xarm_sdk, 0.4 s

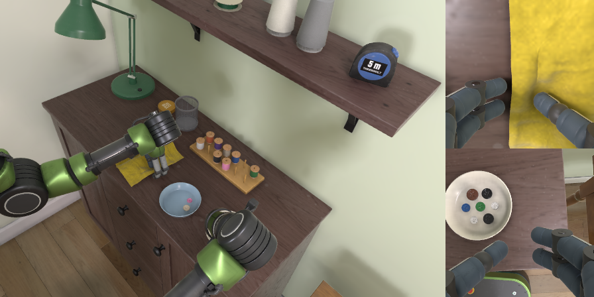R 532 -161 122, 36 5 -93, 15 -99 1, 22, tips 0 -20 145, 12 19 147, -12 19 147. L 538 217 17, 0 0 -100, 3 100 0, 26, tips 0 22 146, 12 -21 147, -12 -21 147. Camera 229 -405 823, 48 51 -72, 78 -62 8
right.set_servo_cartesian([532.3, -161.1, 122.4, 179.5, -21.1, 8.5])
right.set_gripper_position(149)
right.move_thumb(0.0, -20.0, 145.2)
right.move_index(11.5, 19.2, 146.6)
right.move_middle(-11.5, 19.2, 146.6)
left.set_servo_cartesian([538.1, 217.0, 17.2, 180.0, 0.1, 178.4])
left.set_gripper_position(177)
left.move_thumb(0.0, 22.2, 145.5)
left.move_index(11.5, -20.9, 146.8)
left.move_middle(-11.5, -21.5, 146.7)

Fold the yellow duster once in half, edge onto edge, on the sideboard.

right.set_servo_cartesian([532.3, -160.9, 122.5, 179.5, -21.1, 8.5])
right.set_gripper_position(152)
right.move_thumb(0.0, -20.1, 145.2)
right.move_index(11.5, 19.3, 147.0)
right.move_middle(-11.5, 19.6, 147.1)
left.set_servo_cartesian([538.0, 224.5, 16.5, 180.1, 0.1, 178.4])
left.set_gripper_position(73)
left.move_thumb(0.0, 14.0, 145.4)
left.move_index(11.5, -12.8, 146.8)
left.move_middle(-11.5, -13.4, 146.7)
